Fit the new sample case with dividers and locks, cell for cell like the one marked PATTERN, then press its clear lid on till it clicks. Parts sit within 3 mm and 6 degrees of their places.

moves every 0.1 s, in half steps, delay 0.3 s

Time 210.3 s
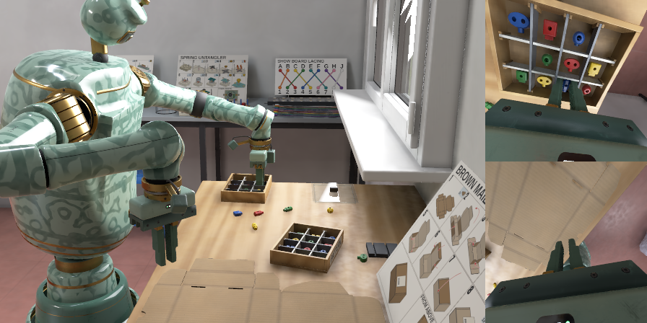C516 R465608473500600500424500435012e400555440 L511636647500600500516500599015e460578698

L499428480500512500500
L496450437500530500500
L491486395500550500510
L488504374500562502500
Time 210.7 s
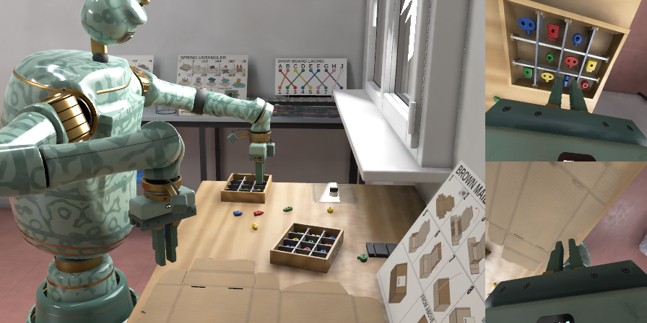C516 R465608473500600499424500435012e400555440 L511628647500600500517500599015e461575698

L488506374500564500500
L488506374498562500500
L489506371498562500500
L490506373500562500500
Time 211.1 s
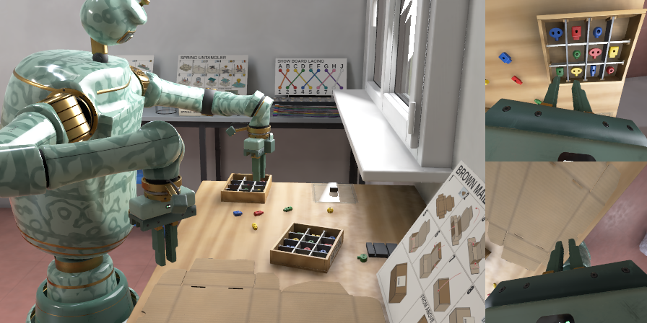C516 R465608473500600499424500435012e400555440 L510623628500600501548500588025e472575688

L488506376500562498500e532528390
L488506384498558498500
L489506396498552500500
L492502422498538500500
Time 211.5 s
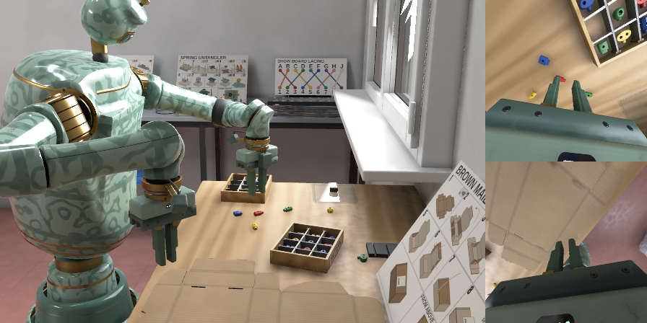C516 R465608473500600499424500434012e400555440 L508624600499600501582500557025e483580667

L496502448498526500500
L499500476498512498500
L498500492500504498500
hold
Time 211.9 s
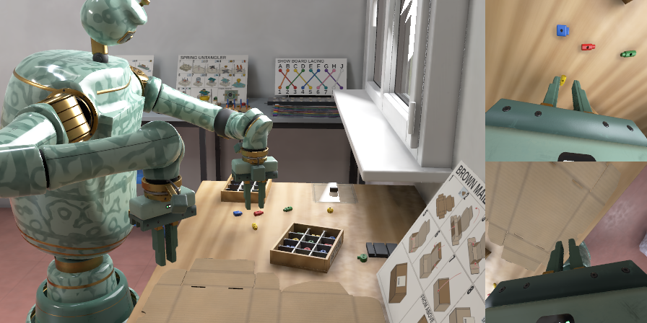C516 R465608473500600499424500435012e400556440 L506626578499600500597501523025e487584646

hold
hold
L500510502
L501524504
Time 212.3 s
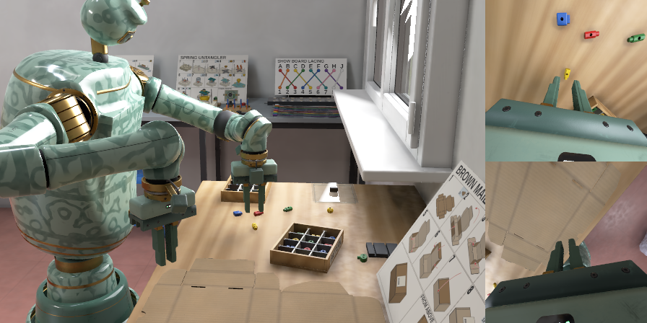C516 R465608473500600500424500434012e400556440 L506626575500600500599500517025e487584643

L499538504498502500500
L498544502
L498540502
L500528500
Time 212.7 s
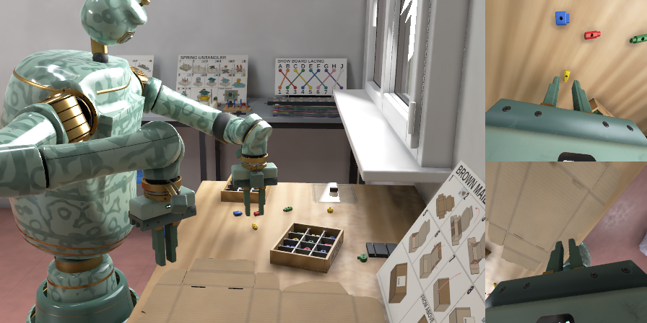C516 R465608473500600500424500435012e400556440 L506629576500600500599500517025e486586643

L500514500
hold
hold
L500498500500500500485
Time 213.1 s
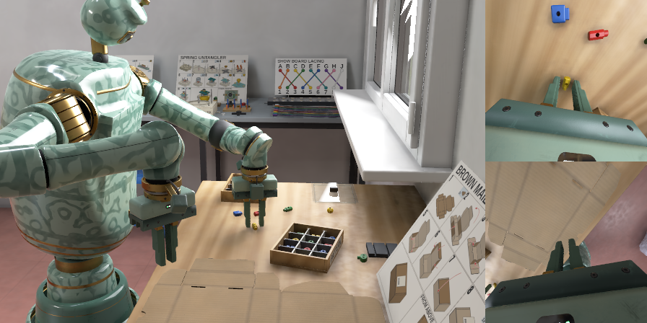C516 R465608473500600500424500435012e400556440 L506637576500600499599500516025e483592643

hold
hold
L498500500
hold
